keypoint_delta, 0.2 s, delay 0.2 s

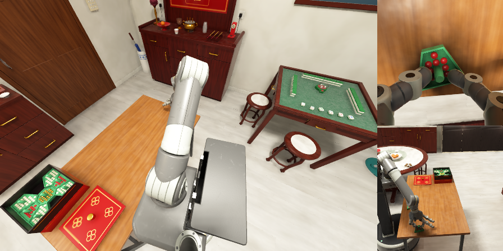R -89 765 731, -8 100 5, -85 -9 52, 21, tips 0 -24 176, 30 125 157, 0 21 178, -30 124 157. Base. Head -76 53. Camera 811, 0 80 60, 100 0 0

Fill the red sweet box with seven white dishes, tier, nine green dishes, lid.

R500500500493498505508500496t500504500i500500500m500495500r500499501 B500500500
